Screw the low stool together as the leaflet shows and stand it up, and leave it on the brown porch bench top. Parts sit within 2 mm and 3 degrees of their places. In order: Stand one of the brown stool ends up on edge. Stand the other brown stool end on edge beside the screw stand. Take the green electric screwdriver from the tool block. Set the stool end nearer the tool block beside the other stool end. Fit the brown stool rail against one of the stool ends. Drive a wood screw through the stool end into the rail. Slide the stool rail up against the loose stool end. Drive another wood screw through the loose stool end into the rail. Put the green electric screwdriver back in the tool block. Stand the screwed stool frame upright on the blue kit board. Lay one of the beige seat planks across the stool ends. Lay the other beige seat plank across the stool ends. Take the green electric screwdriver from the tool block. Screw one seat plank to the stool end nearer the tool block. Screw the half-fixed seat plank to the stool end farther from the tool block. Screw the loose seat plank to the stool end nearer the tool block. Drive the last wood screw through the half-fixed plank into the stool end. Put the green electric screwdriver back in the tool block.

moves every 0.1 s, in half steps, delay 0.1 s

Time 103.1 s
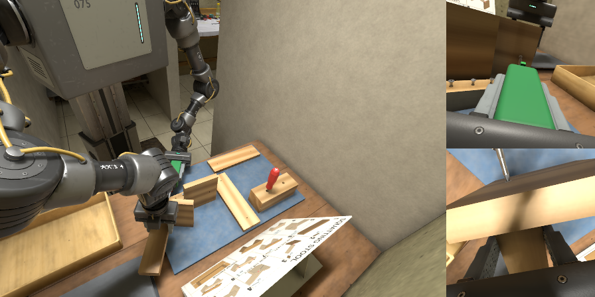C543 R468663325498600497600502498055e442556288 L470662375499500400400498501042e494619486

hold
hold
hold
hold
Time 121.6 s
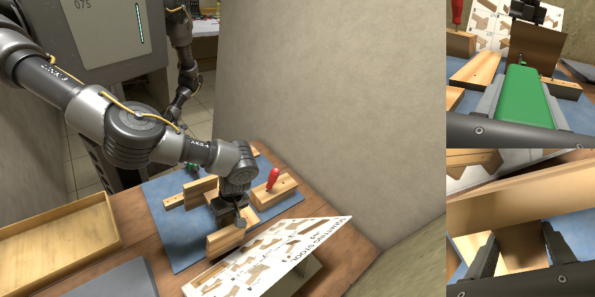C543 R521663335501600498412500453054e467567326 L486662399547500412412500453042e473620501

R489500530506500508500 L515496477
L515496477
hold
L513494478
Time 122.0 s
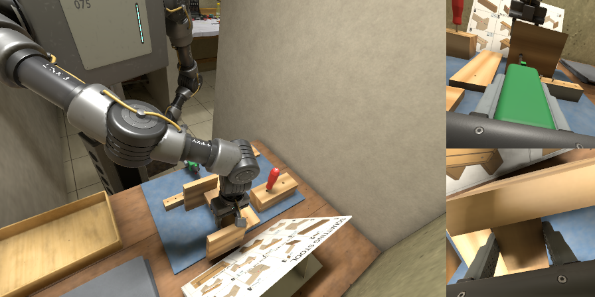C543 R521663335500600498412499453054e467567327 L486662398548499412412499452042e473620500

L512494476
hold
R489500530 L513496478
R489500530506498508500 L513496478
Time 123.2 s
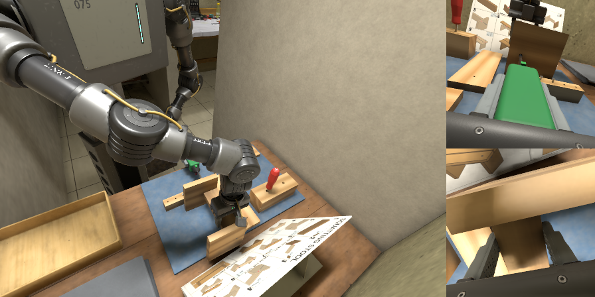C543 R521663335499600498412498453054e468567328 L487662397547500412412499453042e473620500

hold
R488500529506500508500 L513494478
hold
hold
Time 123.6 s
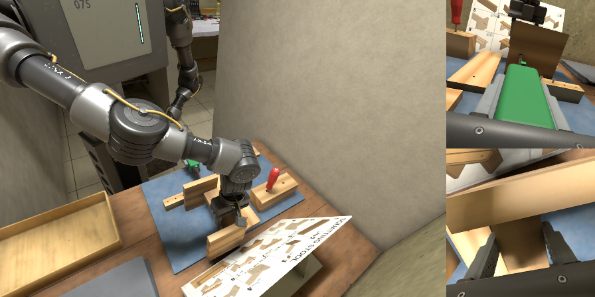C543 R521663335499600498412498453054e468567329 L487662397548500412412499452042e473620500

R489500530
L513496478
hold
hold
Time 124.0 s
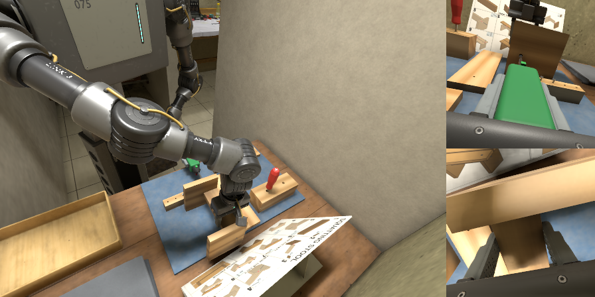C543 R521663335499600498412498453054e468567329 L487662397548499412412499452042e473620499

L513494478503500496500
hold
hold
R488500529
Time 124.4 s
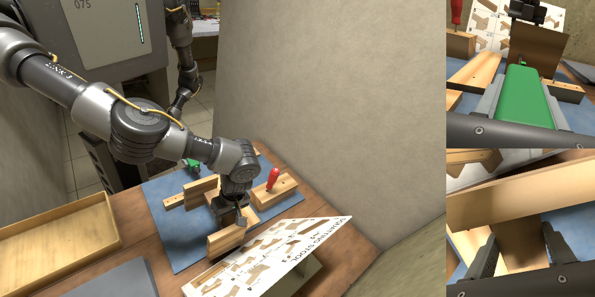C543 R521663336499600498412498453054e468567329 L487662397548500412412499452042e473620499

L513496478
hold
hold
hold
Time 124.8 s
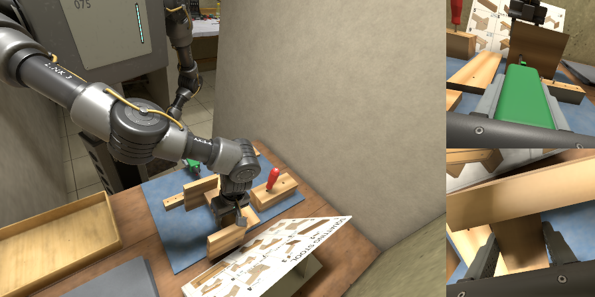C543 R520663336499600498412498453054e468567329 L487662396548500412412499452042e473620499

L514496479
hold
L513496478
hold
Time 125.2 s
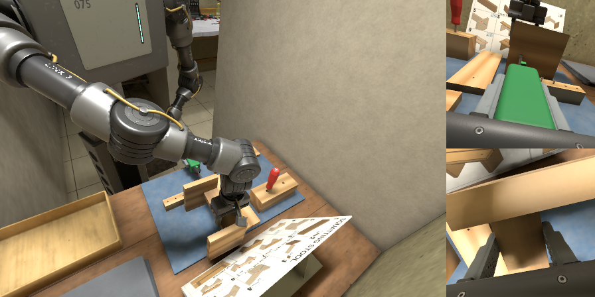C543 R520663336499600498412498453054e468567329 L487662396548500412412499452042e473620499

R488500529
hold
L514496479
hold
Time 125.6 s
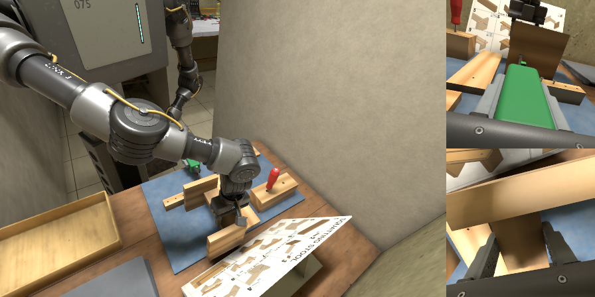C543 R520663336499600498412498453054e468567329 L487662396548500412412499452042e473620499

L513496478
hold
hold
hold
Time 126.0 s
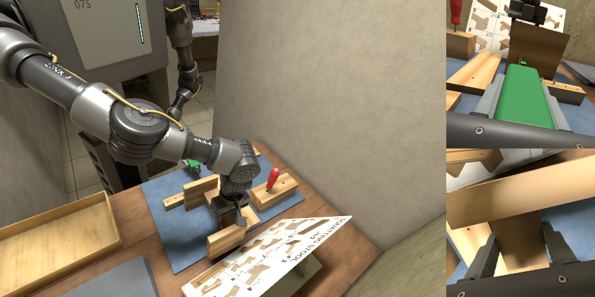C543 R520663336499600498412498453054e468567329 L487662396548500412412499452042e473620499

L513496478
hold
hold
hold
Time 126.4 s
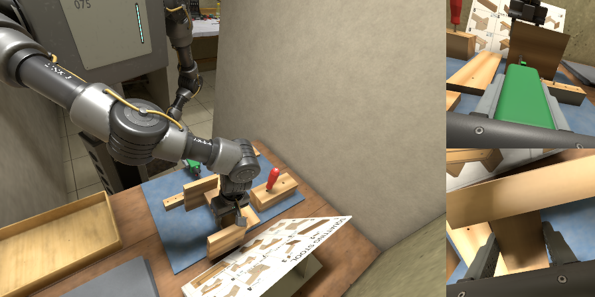C543 R520663336499600498412498453054e468567329 L487662396548500412412499452042e473621499

R488500529 L514496479
hold
hold
L513496478
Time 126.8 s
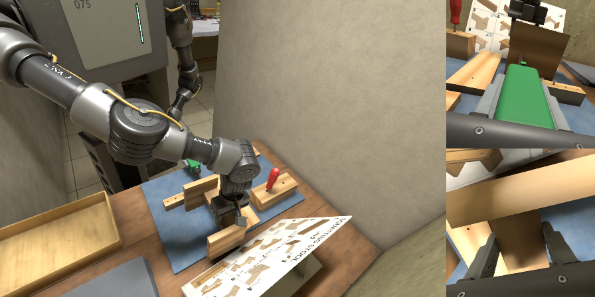C543 R520663336499600498412498453054e468567329 L488662396548500412412499452042e473620499

hold
hold
hold
hold
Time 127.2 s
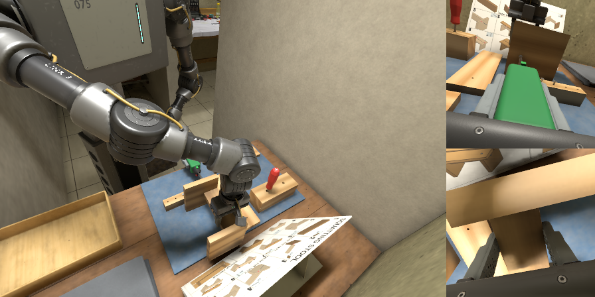C543 R520663336499600498412498453054e468567329 L488662395548500412412499452042e473621498

hold
hold
hold
L513496478
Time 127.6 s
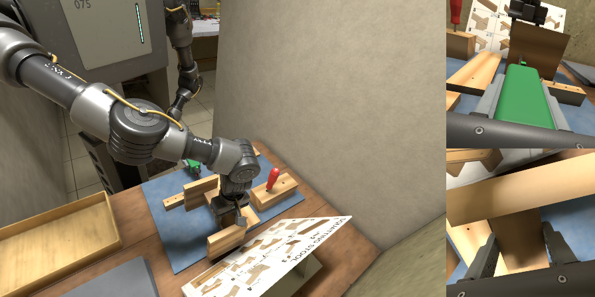C543 R520663336499600498412498453054e468567329 L488662395548500412412499452042e473621498

hold
hold
hold
hold
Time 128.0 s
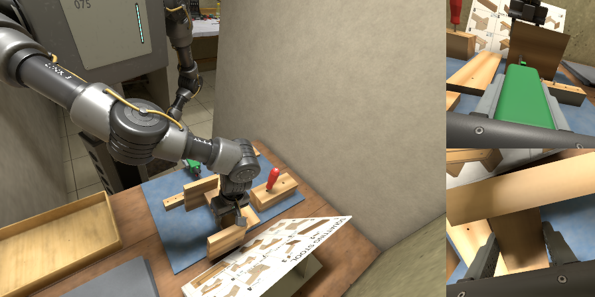C543 R520663336499600498412498453054e468567329 L488662395548499412412499452042e473621498

R488500529
hold
R491500522 L512496483
R496500515506498504500 L508496489
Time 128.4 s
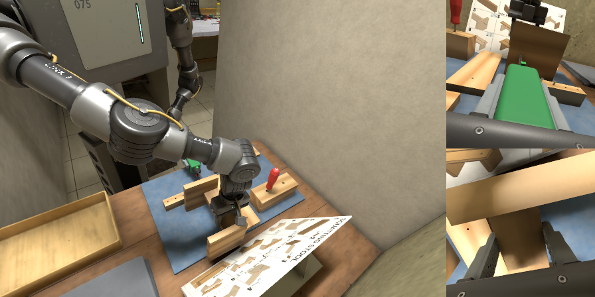C543 R520663336498600498412498453055e468567329 L488662395548500412412499452042e473621498

R499498507507498501500 L505496493
R503498501506500499500 L502496499
R504498498 L496498509
L489500519
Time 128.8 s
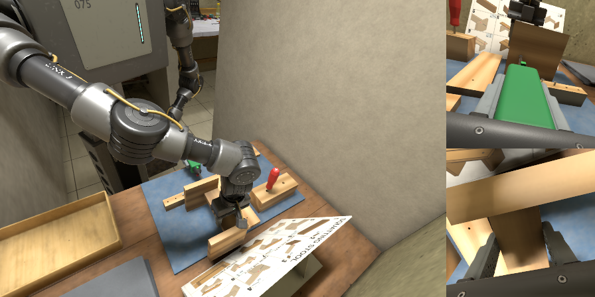C543 R521663336499600502412500452055e468567330 L488661396548500412412501452042e474620499

L482500531
L480498537
L480498535
L484498526
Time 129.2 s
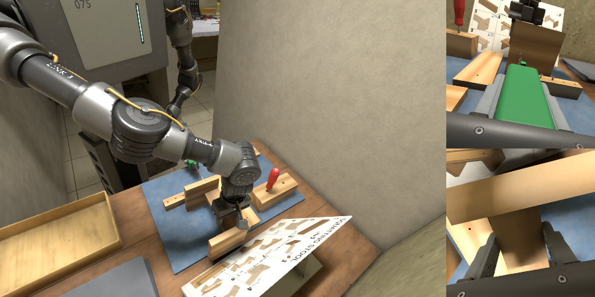C543 R521663336499600501412500452055e468567330 L484661402548500412412501452042e472619503

L492494511502502504500
L496488496506506508500
L496480484512512514500
L494472479514518520500
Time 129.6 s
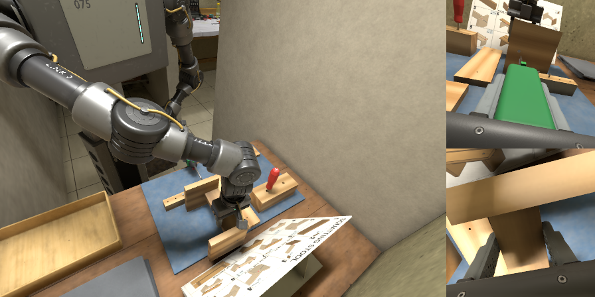C543 R521663336499600501412500452054e468567330 L483660402544507410410498456042e476617507

L492466475519520524500e576472518
L491464473520522526500
L490464471522522525500
L491466469522522525500
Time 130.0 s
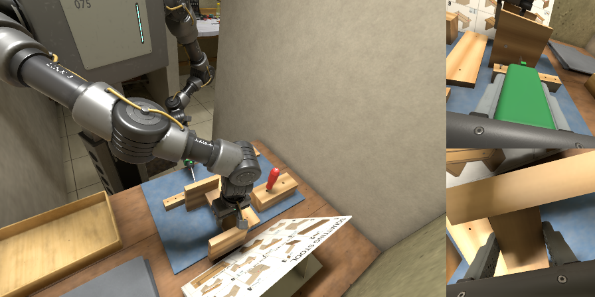C543 R521663336499600501412500452054e468567330 L482653397528526408406487468042e491611510

L492468466522522522500
L491470464524524521500
L492470462526524520500
R498496501 L493472459528524520500
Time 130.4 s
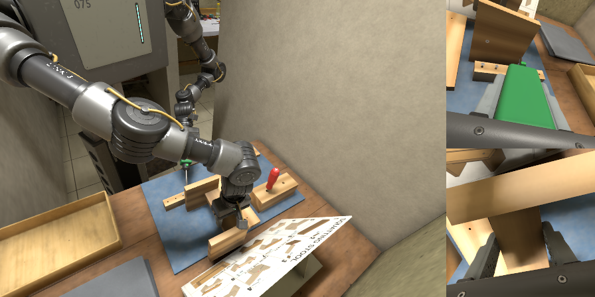C543 R521663336499600501412500452054e468567330 L480647389508545411405477480042e506606505

L493474459529524517500
L493474459530524514500
L494474456530524511500
L494476458533524508500
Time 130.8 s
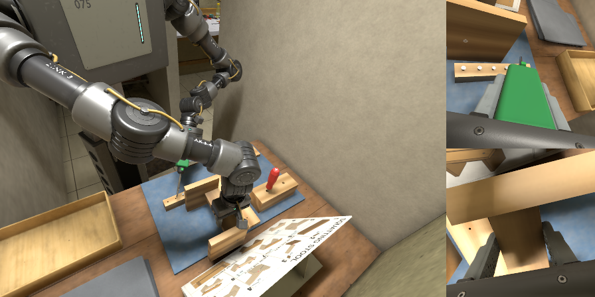C543 R521663336499600501412500452054e468567330 L478642381489562422405470490042e525598489

L500476460536522504500
L502476463537520502500
L505476466537518497500
L508474471538516492500e543380324
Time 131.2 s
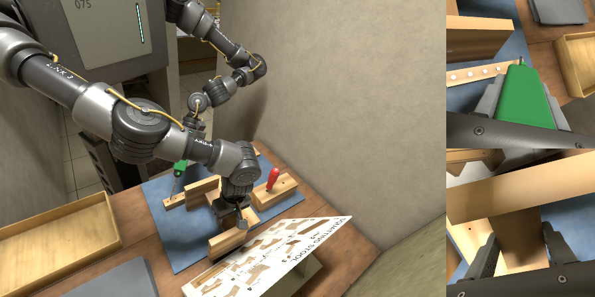C543 R521663336499600502412500453054e468567330 L478638374478578441405470497042e543579456

L516470478539514489500e521376337
L523466484540510486500e505380359
L531464491539506485500e493388385
L538460496538502483500
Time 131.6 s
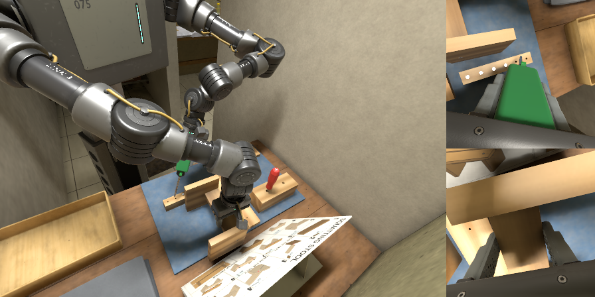C543 R521663336499600502412500453054e468567330 L483632370481592466402479498042e546556428

L549456504537496481500
R498494501 L559456510536492482500e483388439
R501480497 L574456518534488483500e489382461
R503464496503498501500 L590456522531484482500e493386481
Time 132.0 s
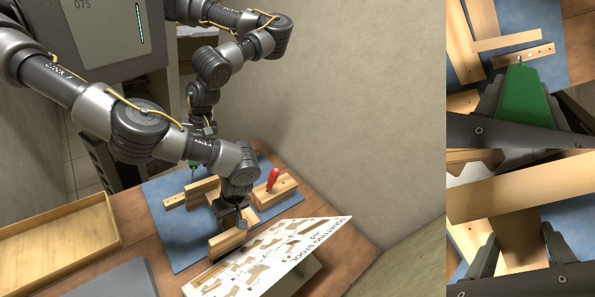C543 R521662335499600501412500452054e468566329 L495623372494599489401493490042e543535416

R500452500510492502500 L601464527521480487500e506426517
R494452510520484503500 L607476529511478495500e527462554
R493450517527478504500 L611484529502478499500e534482572
R493448521530476503500e503464476 L615488527497478499500
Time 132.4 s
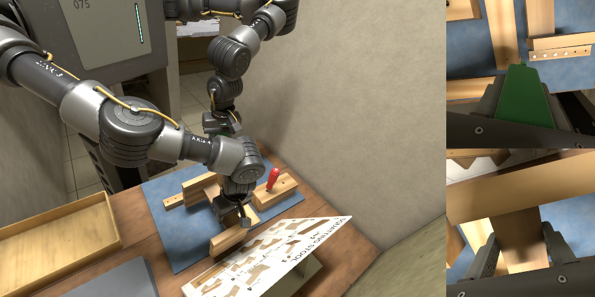C543 R521654336497599513417505444055e467562323 L517618378501600499403500476042e547524425

R492448524530474503500e502462481 L615488520497478499500
R490448521532474502500e502466486 L615488514497478499500
R488448522533476499500e504470485 L611488507499480498500
R489448519532476497500e504470485 L613488501499482498500
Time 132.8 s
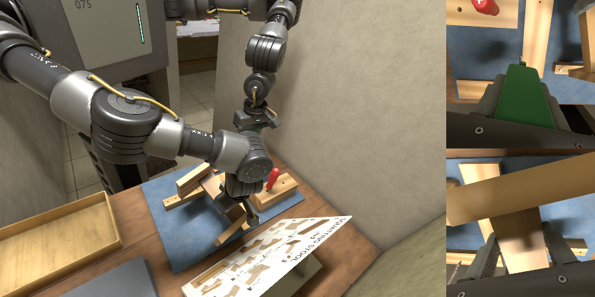C543 R519644341493594534428519433054e467555319 L540617381501600497408500461042e552523437

R489448519532476497500e504468489 L614490496499484498500
R489448519532476497500e504470494 L614492491500484500500
R492446520533478494500e502476495 L614492490502486499500
R490446521533478494500 L608496488502490499500
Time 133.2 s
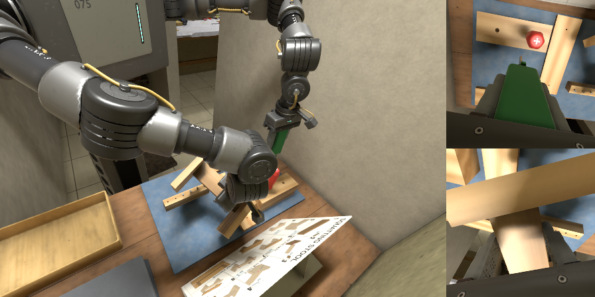C543 R518634345489584553441537428054e467550316 L564615380500600498413499451042e552523437

R489446519534480492500 L590504488504494498500
R489446519534480492500 L566514489504496498500
R488444517535482489500 L535522494
R488444520535482489500 L511524499
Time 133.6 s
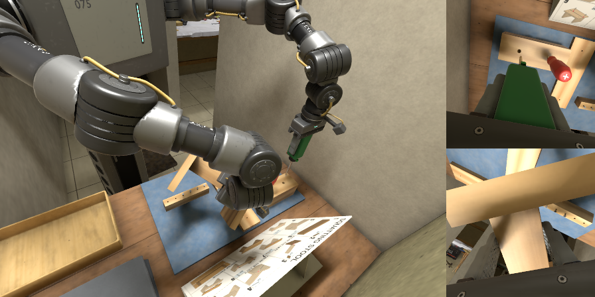C543 R516624349485570570455558432054e467547315 L579618378501600500414500448042e549527428

R488444520534484487500 L498516501
R488446520534484487500 L496504502500500500500
R491444518534486487500
R491444518536486486500
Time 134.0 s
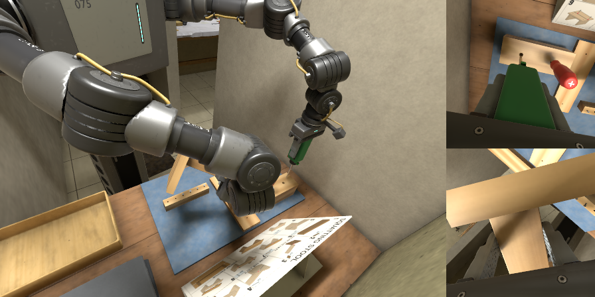C543 R515613353483553583469577444054e466545312 L579621379501600500414501449042e549528428

R490444516535488485500
R490446516535490485500
R489448514533490486500
R491452513531492486500
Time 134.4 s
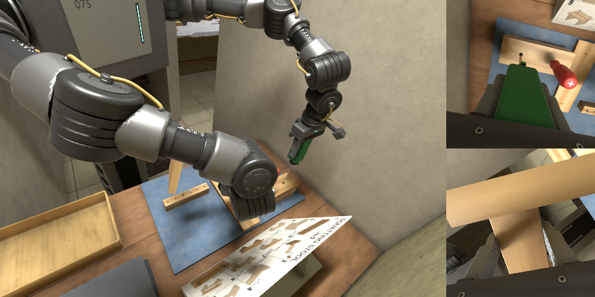C543 R513603356480534592483591463054e464545309 L579621378501600500414501449042e549528428

R494460510524494490500
R495472507517496494500
R496482506510498497500
hold
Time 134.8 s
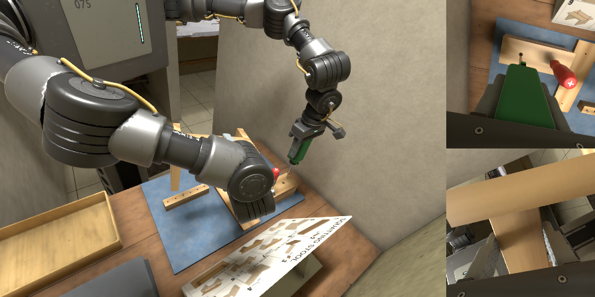C543 R513597357479523595490596474054e463546307 L579621378501600500414501449042e549528428

hold
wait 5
L498510501
L496524502
L496532502
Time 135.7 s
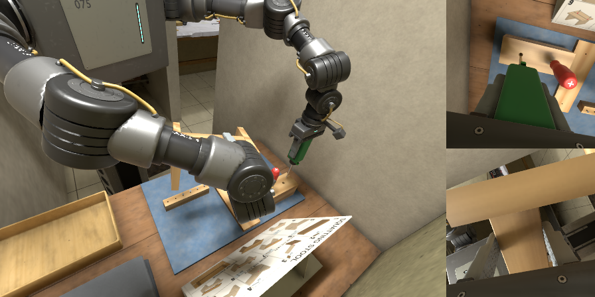C543 R512597357479523595490596475054e463546307 L579622378501600500414501448042e549530427

L498530501
L498524501
L498516501
L498508501
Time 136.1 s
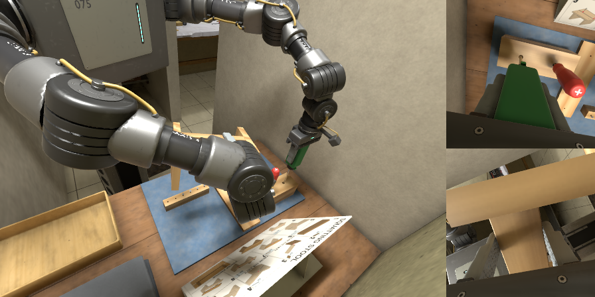C543 R513597357479523595490596475054e463546307 L579629379501600500414501448042e548534426

hold
hold
hold
L497512499
L497530499
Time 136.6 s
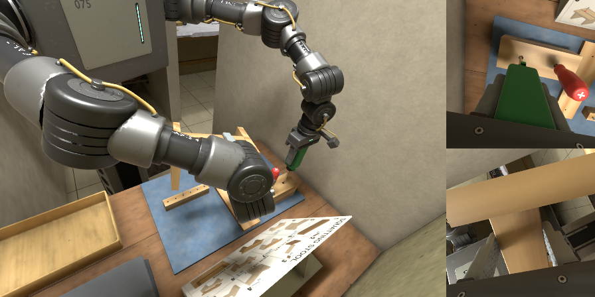C543 R513597357479523595490596475054e463546307 L579630379501600500414501449042e548535426

L498548501
L500572500
L503586501
L506558499500500504524
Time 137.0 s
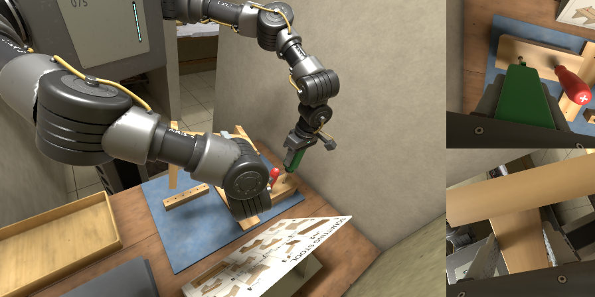C543 R511597358480523595491596474054e462546307 L578639379503600500414502449042e546543424

L501520502
R490492503 L495498503499500498500
hold
R496494500501500502500
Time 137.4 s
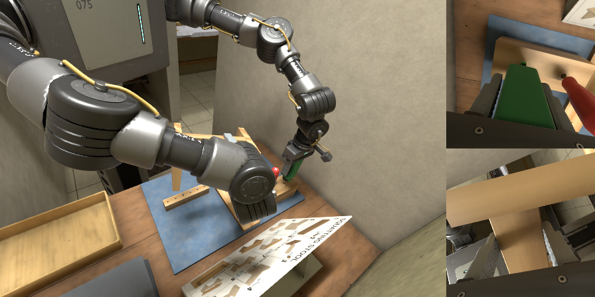C543 R512597357479523595490596475054e463546307 L579643379500600500414500448063e546545422

hold
L504502500
L500482500
R496496502 L496458502
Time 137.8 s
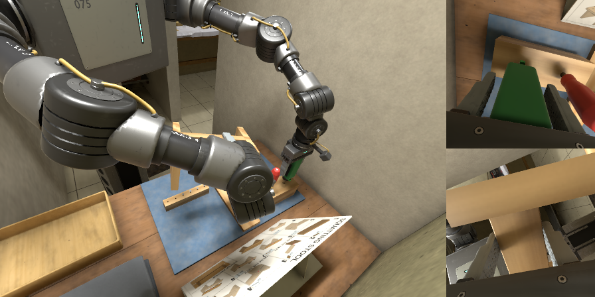C543 R513597357479523595490596475054e463546307 L579643379500600500414500448066e546544423

L496432500
L496416502500500500494
L496402500498494501500
L493396499497488504500
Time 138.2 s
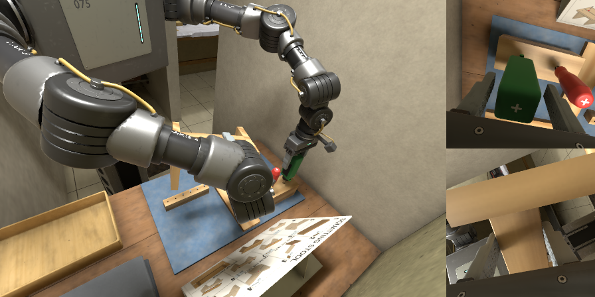C543 R512597357479523595490596475054e463546307 L578629379501600500414501448066e549532427

L485390496496482504500
R498496501501500502500 L477386498494478505500
R496496502 L466384495493474508500e502420535
L458388492494470510500e494414528
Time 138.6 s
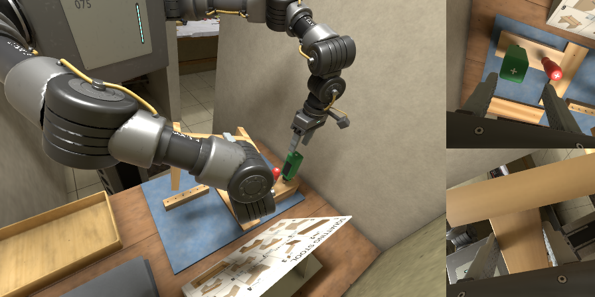C543 R513597357479522595490596475054e463546307 L575607378498600496422496437060e550518434

L446398487494466510500e492424529
L435410482494462510500e491436527
L423426476492460511500e494452523
L415442474493462513500e493462517
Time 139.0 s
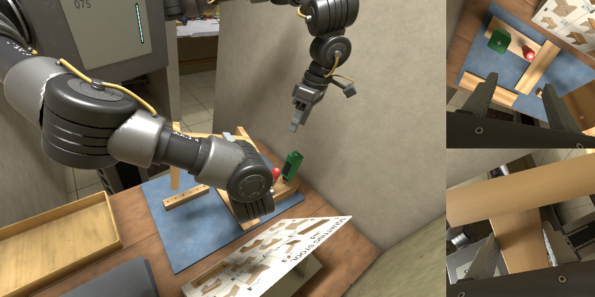C543 R512597357479522595490596475054e463546307 L564587375494599490440488421060e549504440

L405462472495462512500e493472508
L397474469496462511500e496486500
L392490467496462511500e498502492
L389498467496462511500
